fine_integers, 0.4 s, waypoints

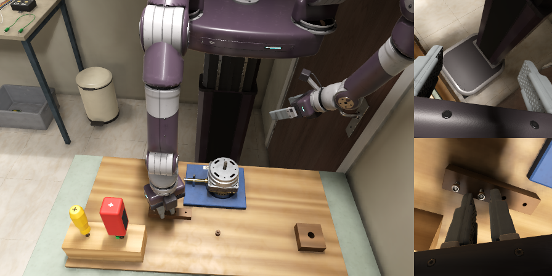R 464 -193 53, 1 0 -100, -49 87 0, 20. L 162 153 199, -50 -50 -71, -71 70 1, 94. Base. Camera 867 -122 800, -68 4 -73, -2 100 7
46416,-19274,5293,-7960,30230,15,1995,16204,15316,19916,9249,-22025,3740,9400,0,0,0

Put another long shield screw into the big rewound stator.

46452,-19279,5295,-7825,30184,-54,0,16244,15328,19939,9262,-22024,3746,9400,6,45,-2
